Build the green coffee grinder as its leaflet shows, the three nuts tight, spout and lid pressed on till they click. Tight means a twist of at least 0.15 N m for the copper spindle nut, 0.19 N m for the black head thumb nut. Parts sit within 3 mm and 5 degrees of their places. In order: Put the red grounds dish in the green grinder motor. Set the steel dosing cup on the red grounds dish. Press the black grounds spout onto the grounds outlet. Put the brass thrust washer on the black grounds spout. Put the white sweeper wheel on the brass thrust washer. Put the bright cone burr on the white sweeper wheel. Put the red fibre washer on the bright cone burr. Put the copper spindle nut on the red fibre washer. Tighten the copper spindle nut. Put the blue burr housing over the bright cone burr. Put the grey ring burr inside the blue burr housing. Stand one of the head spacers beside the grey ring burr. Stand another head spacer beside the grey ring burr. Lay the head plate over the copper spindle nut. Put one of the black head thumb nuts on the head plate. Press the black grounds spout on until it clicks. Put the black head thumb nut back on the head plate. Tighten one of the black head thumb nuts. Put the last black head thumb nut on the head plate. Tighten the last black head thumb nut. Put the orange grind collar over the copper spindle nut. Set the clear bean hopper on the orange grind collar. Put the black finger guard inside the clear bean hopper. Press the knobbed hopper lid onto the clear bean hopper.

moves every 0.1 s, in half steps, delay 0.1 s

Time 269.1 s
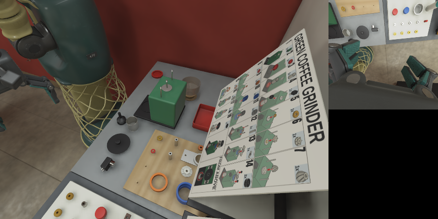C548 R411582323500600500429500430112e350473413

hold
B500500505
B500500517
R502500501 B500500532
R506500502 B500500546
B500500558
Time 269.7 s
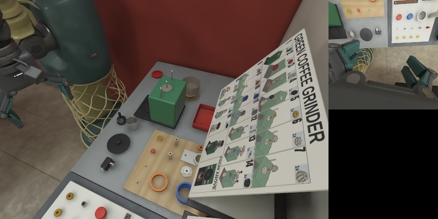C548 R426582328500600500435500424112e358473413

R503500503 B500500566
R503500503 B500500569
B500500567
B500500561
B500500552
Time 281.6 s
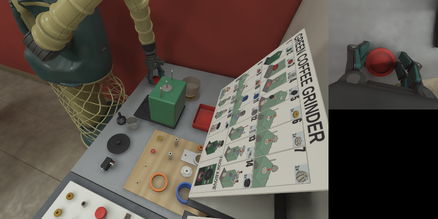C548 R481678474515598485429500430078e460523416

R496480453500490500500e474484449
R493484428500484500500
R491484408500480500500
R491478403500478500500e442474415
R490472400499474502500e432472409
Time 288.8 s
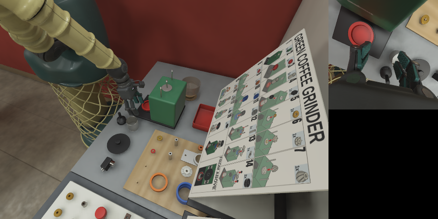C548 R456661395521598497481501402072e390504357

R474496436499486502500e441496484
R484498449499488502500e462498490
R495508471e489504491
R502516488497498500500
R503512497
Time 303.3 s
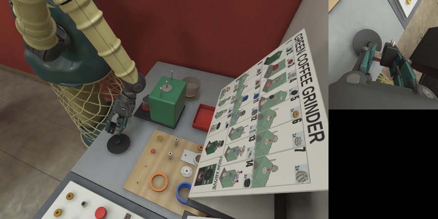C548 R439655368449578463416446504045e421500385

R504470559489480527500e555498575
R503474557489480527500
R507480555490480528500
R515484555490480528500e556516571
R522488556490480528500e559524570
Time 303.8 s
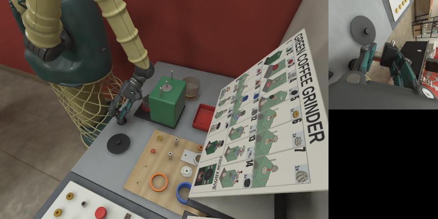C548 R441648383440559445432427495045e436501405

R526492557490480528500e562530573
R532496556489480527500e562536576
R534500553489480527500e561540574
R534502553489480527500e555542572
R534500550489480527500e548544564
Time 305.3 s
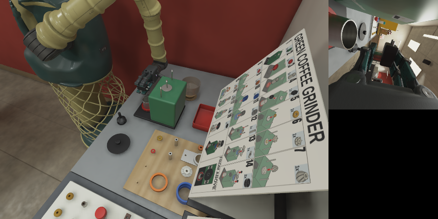C548 R466647420459500409499400500045e469532441

R514500496
hold
R500500500500498500500
R500500500
hold
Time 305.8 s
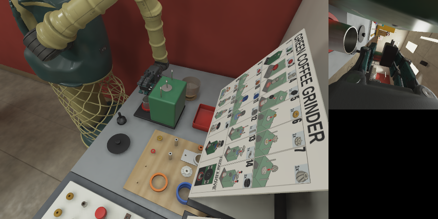C548 R468647419461499408500400501045e469533442

hold
hold
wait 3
R504500498
R508498496
R509498495
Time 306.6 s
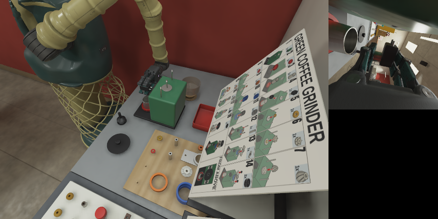C548 R469647418461499408500400501045e469533442

R508498496500498500500
R510498498e502502491
R511498496e500502490
R509500495
R508500496
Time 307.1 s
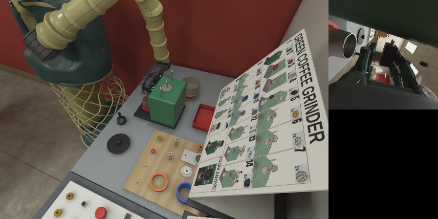C548 R472647417461500408500400500045e469533441

R510498498
R510500498
R508500496
R505500497
R505500497
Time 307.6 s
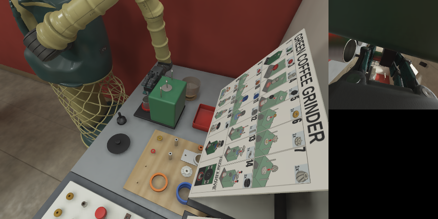C548 R474647416461499408500400501045e469533441

R507500498
R507498498
R510498498
R508500499
R506500499
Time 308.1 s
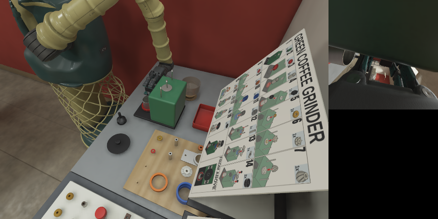C548 R476647415461500408500400500045e470533440

R506500499
R506500499
R508500499
R510500498e502502491
R500500500500500500500
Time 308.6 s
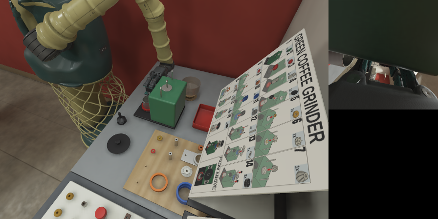C548 R476647415461499408500400500045e470534440

R502500501e498498509
hold
R502500501
hold
hold
R502500501500498500500
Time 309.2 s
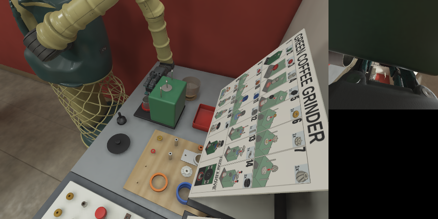C548 R476647415461499408500400500045e470533441

R500500503
hold
R497500503
R495500503
R500500500500500500500
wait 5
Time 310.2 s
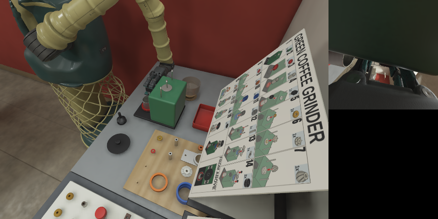C548 R476647415461499408500400500045e469533441

R500500503500498500515
R500500503500498500513
hold
hold
hold
hold
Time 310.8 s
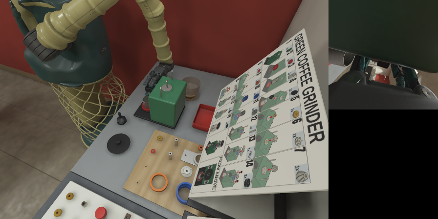C548 R476647415462499408500400500058e469533441

R506498518
R516498538
R520498555e507512511
R519492559504502498500e505508494
R504472537510506490500e483470476
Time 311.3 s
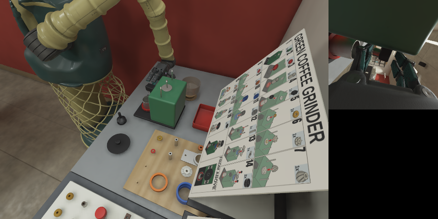C548 R480646426461501408500400499058e470535444

R486450512518510481500e458432459
R474438500523512478500e443414444
R474436497524514476500e435412437
R476438498525514479500e429416435
R476438498525514479481e424422439
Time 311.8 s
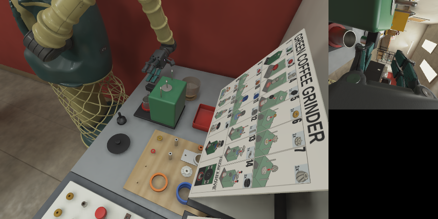C548 R475631427455527415479404480058e455514430

R478442492524514476500e417420457
R481450485524514476500e414422470
R484458475523512478500e416436451
R487464459523512478500
R492476437523514478500
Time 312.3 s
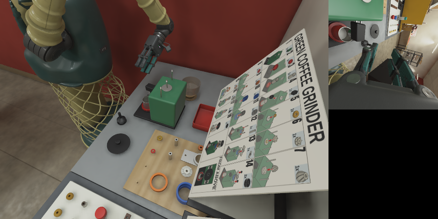C548 R470618422455555430456418464039e432495415

R496486422524514476500e422482389
R502498414526512477500e424496380
R507508408523512478500e427506383
R511518406523512478500e434518388
R515526407523512478500e437526390
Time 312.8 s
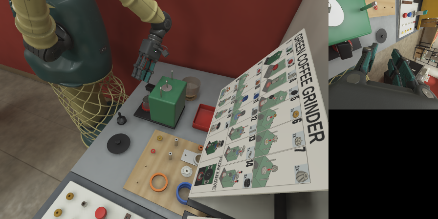C548 R470618398462578450435439454039e412495384

R520534408523510478500e443536395
R524542409522510476500e449544400
R526548413522512476500e453550406
R528552417522512476500e454558410
R528562430520510478500e465562418
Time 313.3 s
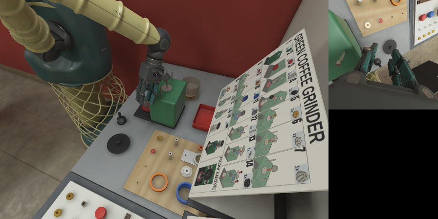C548 R477630374476593473419465452039e397507357

R529572444520510478500e478564426
R531586461519510479500e494566437
R533594475518508481500e506566448
R530596488517508483500e514566457
R528592497514508483500e516562461
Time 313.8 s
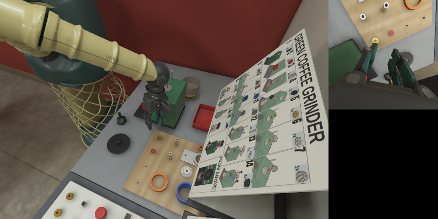C548 R485654364491599492411489456039e396525341

R520578501511506486500
R514560501509504489500
R509542502506502492500
R503526503504500495500
R502512501
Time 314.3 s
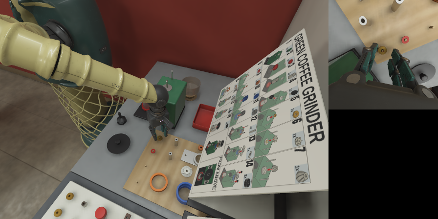C548 R488669364499600500409499459039e400535336

hold
hold
hold
hold
R502512501e503506497
R500522503e511516496
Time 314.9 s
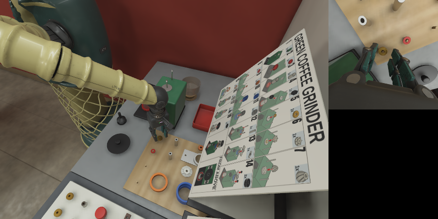C548 R488670364500600500409500459039e400536336

R499524502
R500522500
R500518500
R502514501
R502508501
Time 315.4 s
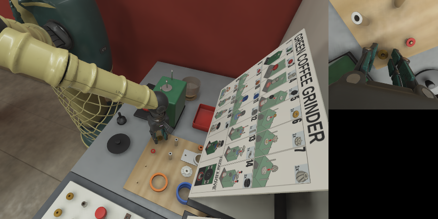C548 R488676364500600500409500459039e403538335

R499502502
hold
R499498502500500500474
hold
hold
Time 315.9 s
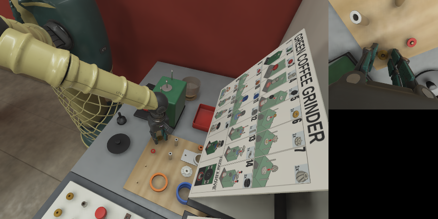C548 R488676364500600500409500459023e403538335

hold
hold
hold
R502486501
R502470501
R500460503500502500500e480484499
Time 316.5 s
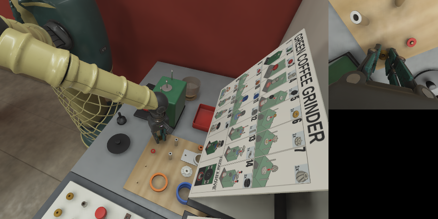C548 R488675364500600500409500459023e402537336

R499456504e477484500
R501442506500504500500e473476504
R504424511500506500500e470466509
R503408515500506500500e467460512
R503402518499508502500e465458515
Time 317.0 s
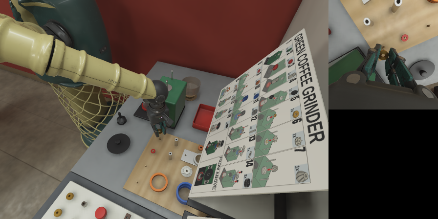C548 R489658365501600500408501462023e394529337

R503400518499508502500e466460517
R505400519502508501500e469460519
R505398522502510501500e472458522
R504400527500512500500e476460524
R507406533500512500500e483460527
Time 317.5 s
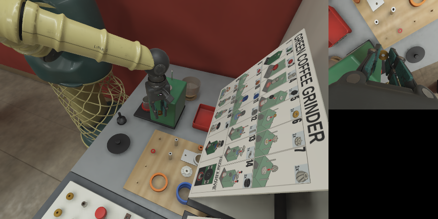C548 R490630371501600500405501470023e385518343

R509412543499512502500e494460533
R516434564500512503500
R523458583502512501500
R526480592500510500500e542466549
R523494590500510500500e546476545
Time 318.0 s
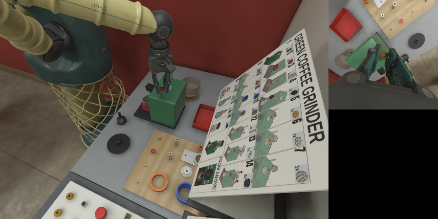C548 R494613387500600500402500481023e390507355

R518506573501510498500e541482538
R515512555501508498500e534488528
R507518529e523498513
R502520510503502500500
R500514500
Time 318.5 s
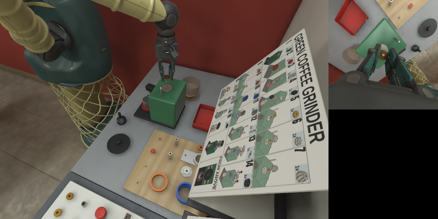C548 R498615402500600499401500488023e398504361

hold
hold
hold
hold
hold
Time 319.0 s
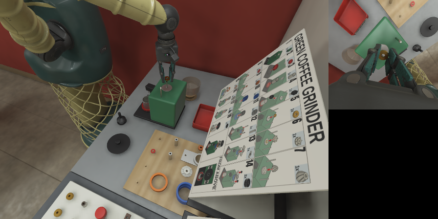C548 R498616402500600500401500488023e398504361

hold
hold
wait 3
R499502504
R500502510
R498504512
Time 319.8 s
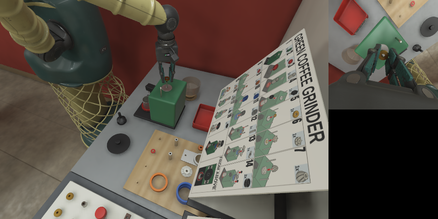C548 R498617403500600500401500488023e399504361

R498504512
R500504510
R500504510
R499506507
R499508504
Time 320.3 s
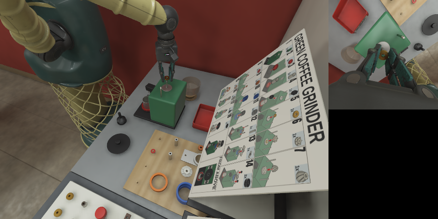C548 R497618405500600500401500488023e400504363

R500508503
R500508500
R500508500
R500506500
R502506501
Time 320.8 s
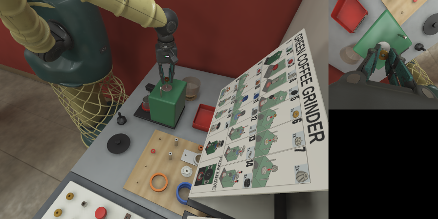C548 R497621405500600500401500488023e401504363

R502506501
R500506500
R499508502
R499510502e505504497
R500510500e505506497
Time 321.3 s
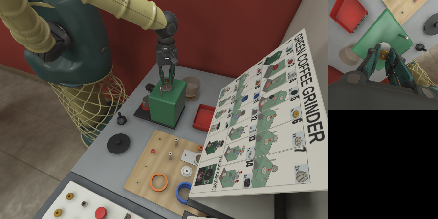C548 R498623405500600500401500488023e402505363

R500510500e504504498
R499510502e506504499
R499510502e506502499
R500510500e504502501
R502510501e504504501
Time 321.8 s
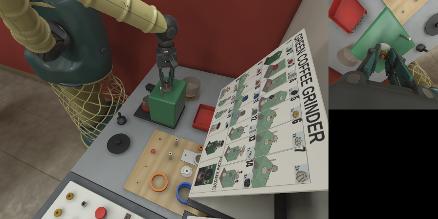C548 R498626405500600500401500488023e404506363

R500510503e506504499
R499510502e506502499
R500510500e504502501
R500510500e506504502
R500510500e506504499
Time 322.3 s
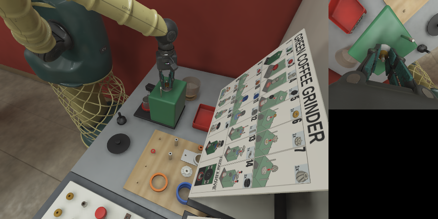C548 R498629405500600500401500488023e405506363

R500510500e506502499
R499510502e507502501
R500510503e506504499
R502508501e504504501
R500506500e504502501
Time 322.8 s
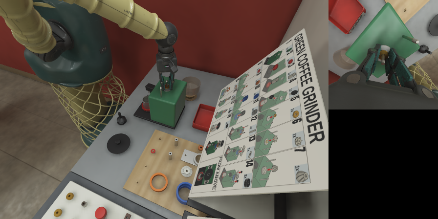C548 R498632405500600500401500488023e407507363

R500504500e503500500
R500506500e503502500
R500500500
hold
hold
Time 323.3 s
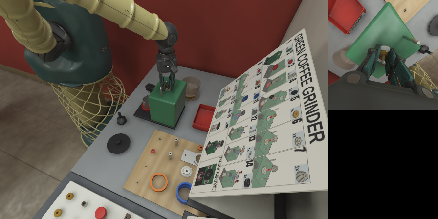C548 R498632405500600500401500488023e407507363

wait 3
R499500502500500500514
R499500502500500500513
R500500500
hold
R500500500
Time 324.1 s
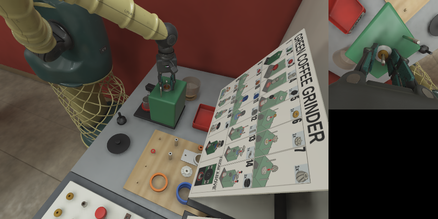C548 R498632405500600500401500488036e407507363

hold
hold
R500480500
R500460500
R499438502e472482503
R503428497497500500500e468480502
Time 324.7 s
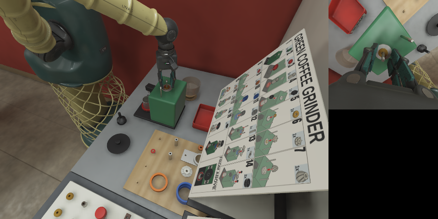C548 R497624405500600500401500488036e403505363

R514434473493504499500e477482507
R525450446487506500500e490486512
R531476423486506502500e504494508
R534500409484506500500e513504503
R536514404484506500500e520510501
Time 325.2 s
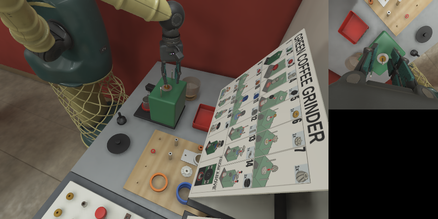C548 R504613389500600490400499493036e401502364

R533522404484506500527e526512500
R530534409486506499500e528514500
R526548413486506499500e534520499
R523564421486506499500e540526498
R519572428486506499500e542528498
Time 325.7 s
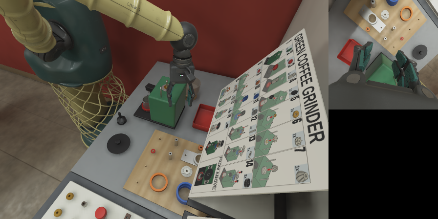C548 R512624365499598478400498499063e409508363

R515578433486506499500e545528498
R513578433487504500500e545532498
R513580433487504500500e545534498
R512578430487506497500e547536499
R511576432487506497500e546536501
